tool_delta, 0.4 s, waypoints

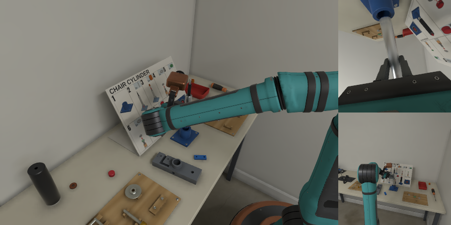R 89 512 717, 55 30 78, -82 0 57, 27. Base. Camera 1455, 2 60 80, 100 -3 0

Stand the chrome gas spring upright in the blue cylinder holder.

R533499511500500500473 B500500500
